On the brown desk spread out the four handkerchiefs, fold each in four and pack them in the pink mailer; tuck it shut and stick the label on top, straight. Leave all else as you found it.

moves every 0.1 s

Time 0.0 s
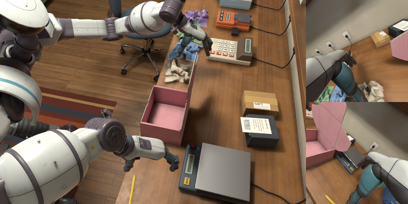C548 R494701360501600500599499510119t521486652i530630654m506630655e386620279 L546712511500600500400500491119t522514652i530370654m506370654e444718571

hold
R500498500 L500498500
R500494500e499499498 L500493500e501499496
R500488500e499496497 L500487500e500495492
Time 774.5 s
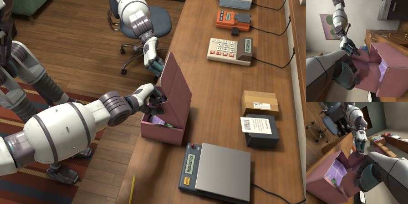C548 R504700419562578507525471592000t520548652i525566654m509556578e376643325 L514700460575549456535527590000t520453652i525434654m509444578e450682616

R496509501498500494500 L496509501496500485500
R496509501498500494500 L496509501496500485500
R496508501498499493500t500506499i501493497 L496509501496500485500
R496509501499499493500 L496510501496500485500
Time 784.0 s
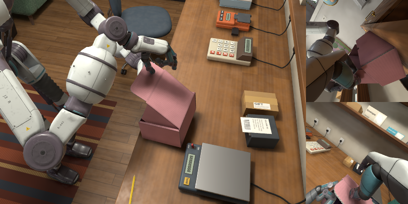C548 R507680452528596499596472495042t521515653i522600655m508554593e412692368 L510709462584474453551511585000t522453653i526433654m509445580e412714603

R499510500 Lt499497499
R500507500
R500505500
hold
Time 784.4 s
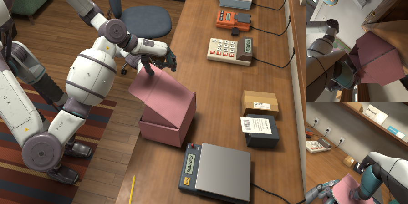C548 R507682452528596499596471495043t521514653i522600655m508554593e410693368 L510709462584474453551511585000t521453653i525433654m509445582e412714603

hold
hold
R500501499
R500500499
R501498499t499498501
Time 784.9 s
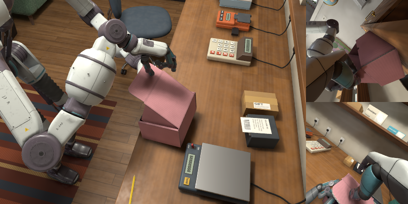C548 R507682452529596499596471495043t522514653i522600655m508554593e410693368 L510709462584474453551511585000t521453653i525433654m509445582e412714603

R501496499
R501494499500500499500 L500500500
R501492500t499499500 L500501500
R502492500
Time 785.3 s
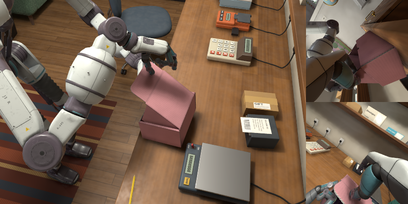C548 R507679451529596499595471495044t520513654i522600655m508554593e411692368 L510709462584474453551511585000t521453653i525433654m509445582e412714603

R503492499t501501500
R503493499 L500501500
R502493499e505494499
R503494500t501500499e505494499 L500501500
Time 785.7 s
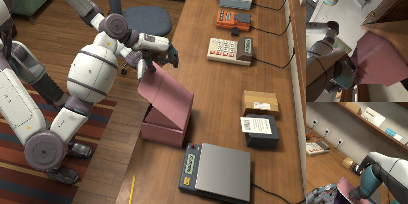C548 R508676451529596499595471495042t521514654i522600655m508554593e413690368 L510709462584474453551511585000t521453653i525433654m509445582e412714603

R505494499 L500501500
R506494499
R506493498 L500502500
R506493498
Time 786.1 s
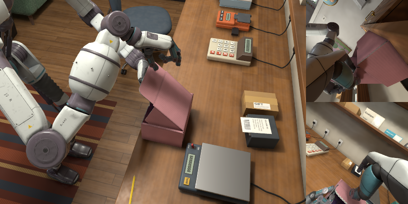C548 R511673450529596499595471495043t522514653i522600655m508554593e416689368 L510710462584473453551511585000t520453652i525433654m509445582e412714603

R505494499 L500502500
R503494500 Li501504499m500500501
R501494500 Lt501496499i501505498m501500500
R500493500 L500501500t501495499i501506498m500500499
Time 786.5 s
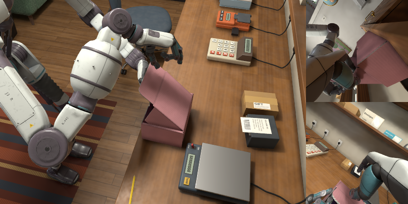C548 R512671450529596499596471495043t522514653i522600655m508554593e417687369 L510710462584473453551511585000t519453652i525434654m509445582e412714603

R499494500 Lt501494499i501507498m500500498
R499496500 L500501500t501492498i501508497m500499498
R499498500 Li502509497m500499498
hold
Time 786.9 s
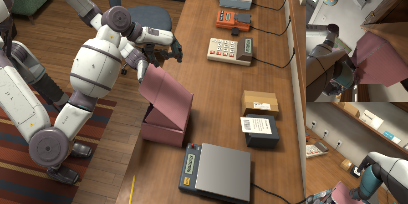C548 R511669450529596499595471495043t522514653i522600655m508554593e418687369 L510710462584474453551511585000t519452653i525434654m509444579e412714603

Lt502492497
Li501509497
hold
R500500500
R499499500501501499500
R498499499502501498500
R497499498504501496500
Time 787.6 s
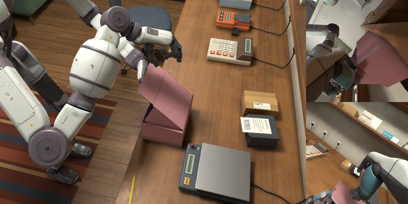C548 R511669450531595500595469494043t522514653i522600655m508554593e417687369 L510710462584474453551511585000t519452652i525434654m509444579e412714603

R495498497506501494500 L500501500
R492498496508501493500
R491498495509501492500
R490499496509501492500
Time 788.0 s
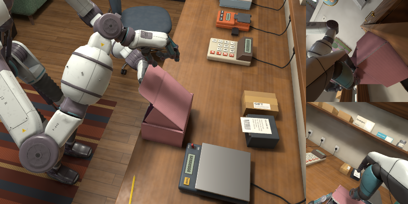C548 R508668449540591509591461489043t522514653i522600655m508554593e408692366 L510710462584474453551511585000t519452652i525435654m509444579e412714603

R491500496510502492500e471514493
R490501497510502492500
R490501497509501492500t500502501i500499500
R490501498508500491500t500503501i500498500
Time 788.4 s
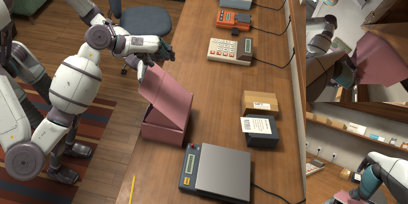C548 R505667448551584520586453481042t522515653i522600655m508554593e396698364 L510710462584474453551511585000t519452652i525435654m509444579e412714603

R489502498507499490500t500506500i500495500m500500497 Lt503491498
R488503498506497490500t500502500i500499500m501500500
R488504498505496489500t500503499i500496499m501500500
R487504498504495489500t500499500i500501500m500500501
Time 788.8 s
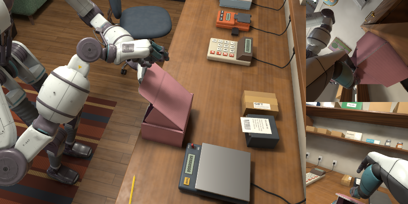C548 R500667448561573529579442480036t522519653i522597655m509554592e380703362 L510710462584474453551511585000t519452653i525434654m509444579e412714603

R487506499504495489500
R487506499504495489500
R488507499504495489500t500502500i500498500
R490507499503495488500t500501500i500499500
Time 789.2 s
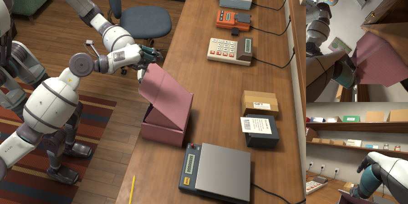C548 R495669448570561537570431482037t522518653i522597655m508554593e363706361 L510710462584474453551511585000t519452653i525434654m509444579e412714603

R492508499502496488500t500505500i500496500m500500499
R492510500501497488500t500501500i500499500m500500501
R493512500500498488500i500499500m500500501
R494514500498498487500t500504499i500495499m500500499
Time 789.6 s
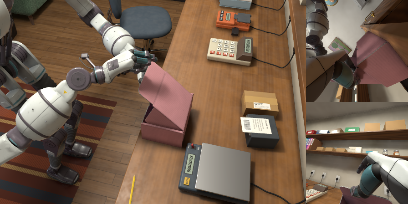C548 R492672448577548541558420484033t522521653i522595655m508554593e348711367 L510710462584474453551511585000t519452653i525434654m509444579e412714603

R495515500498498487500t500501500i500498500m500501500
R498516499498499488500t500503500i500496500m500500501
R501516499498499488500t499504500i500496500m500500501
R505515498498500489500i500495500
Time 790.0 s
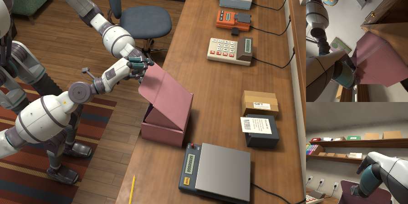C548 R491678447584535541543410489028t522524653i522591655m508554593e336720382 L510710462584474453551511585000t519452653i525434654m509444579e412714603

R508514497498500491500t500504500i501496500
R508511498498500493500t500503500i500497500
R506507499499500496500t500501500
R503504499500500498500t500504499i500495499m500500499
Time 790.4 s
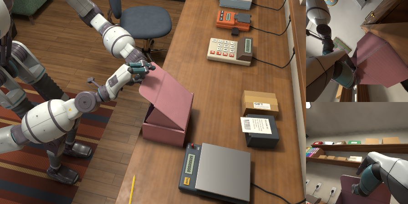C548 R493682446587527540533406492022t521528653i522587655m509554592e334725394 L510711462584474453551511585000t520453653i525435654m509444579e412714603

Rt500508498i501491498m500500496
R502502500t501509498i502490498
Rt501507499i501493499m500500496
Rt500495502i499508502m500499505
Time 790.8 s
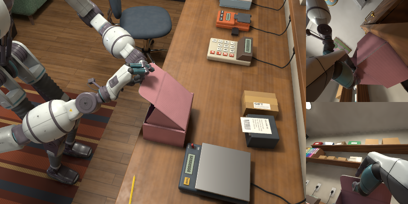C548 R494682446588527540532406492008t522537651i524576653m509555588e334726395 L510711462584474453551511585000t520452653i525434654m509444579e411714603

Ri498507502 Lt503493498i501507497
Rt499498501i499502501m500500505
Rt499505500i500496500 L500500500t503491497i501508497
Rt500506500i501495500
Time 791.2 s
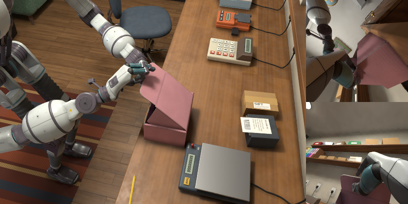C548 R494682446588527540532406492014t521534653i523581655m509554592e334726395 L510710462584474453551511585000t520453653i525434654m509444579e412714603

R502502500t500505500i500496500
R502502500500500499500t500504500i500496500
Rt500503500i500496500
R502503501500500499500t500503500i501496500
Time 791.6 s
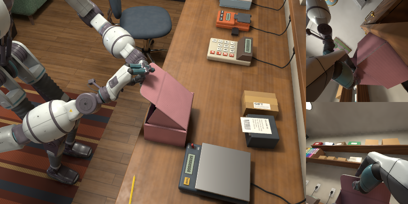C548 R494682446588526540531405492005t521539653i524576655m509555592e334726396 L510710462584474453551511585000t520453653i525435654m509444579e412714603

R502503501501500499500t500504500i501495500
R502503500501499498500t500504500i501496500
R502502500t500504500i500496500
R502502500500500499500t500499500i500496500
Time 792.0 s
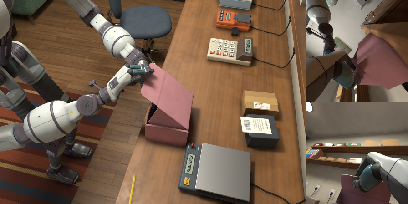C548 R494683446588524540529405492000t522543653i525571655m509555593e333727399 L510710462584474453551511585000t520453653i525435654m509444579e412714603

R502502500500500499500i500495500
Ri501495500
R503502500500500499500t500505499i500498499m500499500
Rt501510498i501494497m500499497
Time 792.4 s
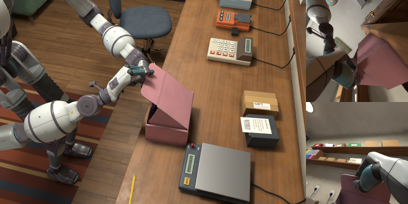C548 R494683446589522540528404493000t521542653i525566655m509555592e333728401 L510710462584474453551511585000t520453653i525435654m509444579e412714603

Rt501515496i502490495m500500496
R502501501t501515496i502488496m500500496
Rt501512496m500500496
Ri502487495m500500496
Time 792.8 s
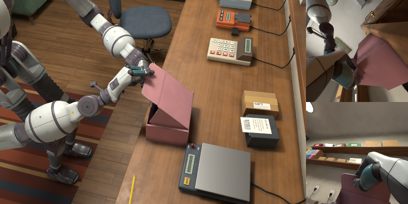C548 R494683446589522540527404492000t522547653i525566655m509555587e333728401 L510710462584474453551511585000t520453653i525435654m509444579e412714603

Rm500500496
Rm500500496
Li502509497
R500500501500500499500t501511497m500500496 Lt503488496i502511495
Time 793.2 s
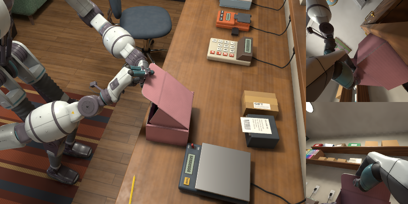C548 R494683446589522540528404492000t522547652i525566654m509555582e333728402 L510710462584474453551511585000t520453653i525435654m509444579e412714603

R500501501500500498500 Lt503487496i502512495
R500501502499500496500 L499500501
R500501503498499494500m500501499
R499501504498499493500e500507525 L499499502
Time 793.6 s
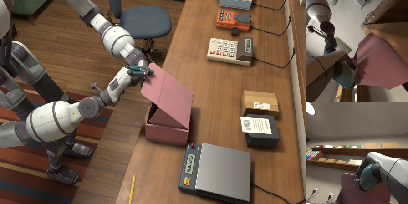C548 R494683446590518540522403494000t522547653i525566654m509555579e333729406 L510710462584474453551511585000t520453653i526435654m509444579e411714603

R499502504498500492500e500508531
R499503504498500491500 L499499502
R499503503498500491500
R499503503498500491500 L499499501
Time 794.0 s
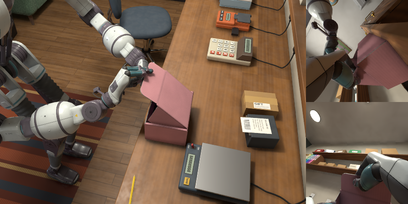C548 R493684448591509540511401497000t522547653i525567655m509556579e333732418 L510710463584474453551511585000t520453653i526435654m509444579e411714604

R498503503498499491500
R498504503498499491500 L499499501
R499504502498500491500
R499504502498500490500e507502510 L499499501
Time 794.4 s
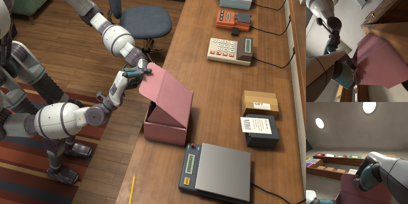C548 R492685448592498540498400500000t522547653i525567655m509556579e335734427 L510710463584474453551511585000t520453653i526435654m509444579e411713604

R499505502497500490500e507501503
R499506501497500491500e508501501 L498499500
R499506502498499491500e509501501
R499505502498499491500e509501499
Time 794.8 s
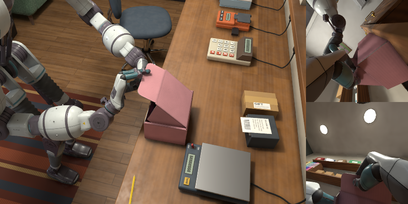C548 R491687449591488540486401504000t522547653i525568655m509556579e337734428 L510710464584474453551511585000t520453653i526435654m509444579e411713605

R500505502498500492500t499510497e509501497 L498500500
R500504501499500494500e507500494
R501503501499500496500e506499492
Re505499493
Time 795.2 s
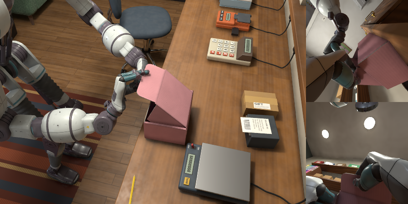C548 R491688449590481540477403506000t522547653i525568655m509556579e339734426 L509709464584474453551511585000t520453653i526435654m509444579e411713605

hold
R501500501500500499500
hold
hold
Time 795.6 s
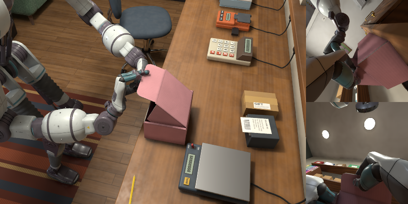C548 R491688449590481540477403506000t522547652i525568655m509556579e339734425 L509710464584474453551511585000t520453653i526435654m509444579e411713605

R501500500e503500494
Re503499490
R501501500499500498500 L499499499500500500500
R501502501499500497500e505499490
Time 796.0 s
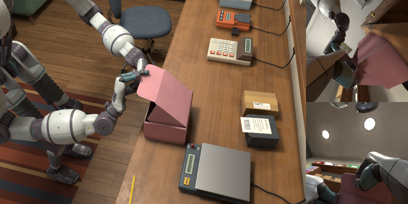C548 R491688449590480540476403506000t522547653i525568655m509556579e339734423 L509709464584474453551511585000t520453653i526435654m509444579e411713605

R501504502499499497500e506499489 L499499500
R502505501499499497500e506499489 L499498500
R502505500499500497500e506499491
R501506501499500497500e506499491 L500499499
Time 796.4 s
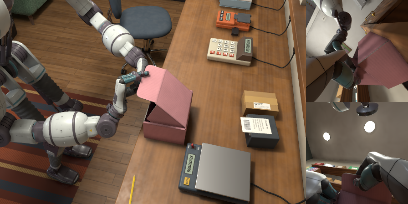C548 R491690449588477541472404507000t522548652i525568655m509556579e341733419 L510709464584474453551511585000t520453653i526435654m509444579e411713605

R501506501499500497500e506500495
R501507501499500497500e506500499
R502507500499500497500
R502507500
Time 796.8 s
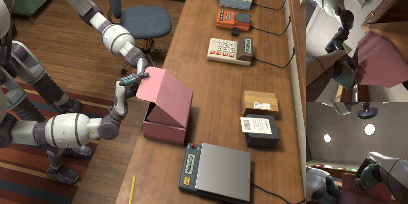C548 R491692450587474541468406508000t521548652i525568655m509556579e342733418 L510709464584474453551511585000t520453653i526435654m509444579e411713605

R503508500499500498500 L499499499
R503508500t500508497i503484494 Li501510496
R503508500499500499500
R503508500500500499500 L499499499
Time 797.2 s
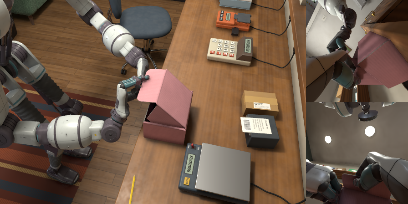C548 R491695449587472541465407509000t521547652i525566654m509556579e344733418 L510709464584474453551511585000t520453653i525435654m509444579e411713605

R503506500500500499500
R502504500
hold
R501501501
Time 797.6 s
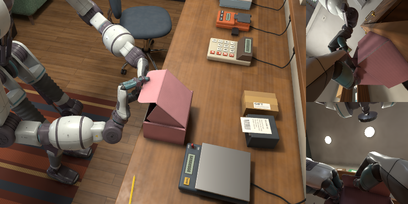C548 R492697449586471541464407509000t521547652i525565654m509556579e345733419 L510709464584474453551511585000t520453653i525435654m509444579e411713605

hold
hold
hold
R502501500i502489496
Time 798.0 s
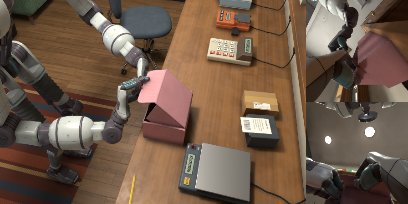C548 R492697450586471541464407509000t521547652i525565654m509556579e345733419 L510709464584474453551511585000t520453653i525435654m509444579e411713605

R502502500499500500500 Lt502488497i501509497
R502503500t500508497i501490496e503499495 L500499499
R503504499t501507498e504499491 Lt502489497i501508497
R504505499499500499500e505499489
